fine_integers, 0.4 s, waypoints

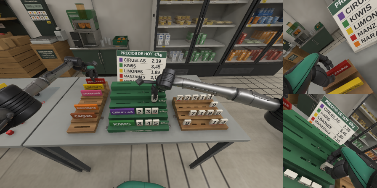R 538 -21 158, 6 3 -100, 99 10 6, 7, tips 15 35 124, 24 57 125, 7 58 125, -10 42 56, -22 41 51. L 703 432 139, 7 0 -100, -99 -14 -7, 22, tips 15 -28 124, 24 -66 126, 7 -65 125, -10 -40 66, -22 -39 60. Base. Head 6 38. Camera 116 9 543, 74 8 -67, 11 -99 -1
53762,-2067,15791,20931,23104,896,696,1497,3521,12386,2438,5680,12538,680,5755,12513,-1014,4227,5618,-2178,4149,5063,70332,43175,13947,-23331,20312,-785,2234,1487,-2820,12438,2419,-6578,12571,687,-6529,12500,-1007,-4023,6584,-2156,-3871,5958,0,0,0,1062,6615

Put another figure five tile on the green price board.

53769,-2053,14860,21018,23091,902,0,1675,4999,11870,2249,4930,12243,603,4972,12146,-1060,4173,5683,-2140,4151,5057,70334,43160,13953,-23330,20314,-787,2224,1459,-2888,12439,2417,-6582,12570,685,-6534,12497,-1009,-4027,6584,-2131,-3864,5961,2,3,1,1060,6616
